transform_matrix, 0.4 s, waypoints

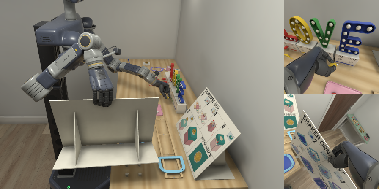R 265 -568 1221, -5 9 -99, 46 -88 -11, 0, tips 18 47 122, 20 59 125, 4 53 125, -11 48 119, -28 54 110. L 632 -4 934, 33 -49 -81, -83 -56 0, 1, tips 16 -36 124, 16 -58 125, 7 -45 62, -10 -42 56, -22 -42 50. Base. Camera 346 -1327 1667, 7 88 -47, 100 -6 4
right matrix: 0.886 0.461 -0.051 0.265 0.464 -0.881 0.094 -0.568 -0.002 -0.107 -0.994 1.221; gripper: 0.000; thumb: 0.018 0.047 0.122; index: 0.020 0.059 0.125; middle: 0.004 0.053 0.125; ring: -0.011 0.048 0.119; little: -0.028 0.054 0.110
left matrix: 0.452 -0.830 0.325 0.632 -0.673 -0.557 -0.487 -0.004 0.586 0.001 -0.811 0.934; gripper: 0.001; thumb: 0.016 -0.036 0.124; index: 0.016 -0.058 0.125; middle: 0.007 -0.045 0.062; ring: -0.010 -0.042 0.056; little: -0.022 -0.042 0.050
base: 0.000 0.000 0.000

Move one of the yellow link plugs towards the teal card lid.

right matrix: 0.882 0.468 -0.056 0.266 0.471 -0.877 0.095 -0.568 -0.004 -0.110 -0.994 1.222; thumb: 0.011 0.076 0.104; index: 0.019 0.031 0.112; middle: 0.005 0.043 0.119; ring: -0.011 0.044 0.117; little: -0.027 0.053 0.110
left matrix: 0.263 -0.933 0.245 0.602 -0.675 -0.359 -0.645 0.027 0.690 0.004 -0.724 1.028; gripper: 0.000; thumb: 0.018 -0.061 0.113; index: 0.020 -0.034 0.114; middle: 0.007 -0.045 0.063; ring: -0.010 -0.044 0.055
base: 0.000 -0.001 0.000
